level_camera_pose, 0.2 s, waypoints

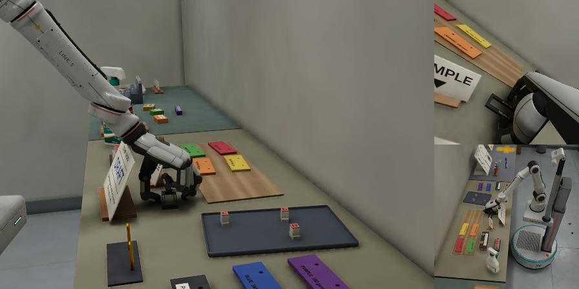R -131 463 1216, 0 100 0, 99 0 12, 31, tips 23 30 158, 23 102 158, 9 62 106, -14 57 94, -31 55 85. Base. Camera 464, -1 25 97, 100 3 0
R467616554500600500599500512031t500500500i500500500m500500500r500500500l500500500 B500500500

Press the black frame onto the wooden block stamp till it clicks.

R467616554499600499599501513031i500502501m499500500
